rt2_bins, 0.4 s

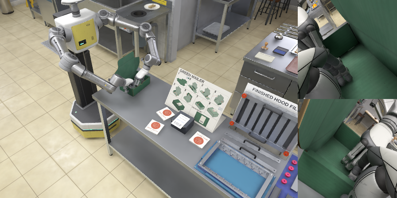R 654 -22 38, 4 13 -99, -8 99 13, 9, tips 16 29 121, 20 59 119, 7 50 64, -11 47 60. L 636 102 18, -7 0 -100, 0 100 0, 42, tips 14 -20 133, 24 -78 135, 6 -79 134, -11 -82 131. Base. Camera 1723 -945 1245, -50 54 -68, 73 68 -1

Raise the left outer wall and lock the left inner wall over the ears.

0 129 127 133 123 128 127 254 130 139 122 130 118 123 128 128 128 128 128 128 128 128 128 128 128 128 189 128 127 128 128 129 128 128 128 128 128 128 128 128 128 128
